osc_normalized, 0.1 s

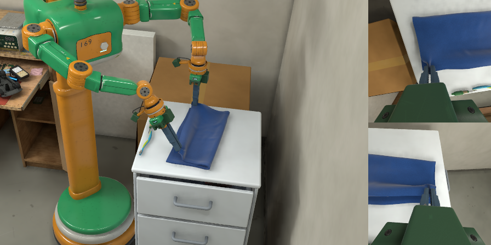R 508 88 57, 47 27 -84, 57 -82 6, 4. L 342 297 59, 0 0 -100, 62 -79 0, 4. Camera 1428 -646 1085, -61 50 -62, 61 79 5

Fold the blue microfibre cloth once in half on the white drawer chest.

[-0.001, 0.002, -0.002, 0.000, 0.000, 0.000, 0.85, -0.002, 0.003, -0.004, 0.000, 0.000, 0.000, 0.86]
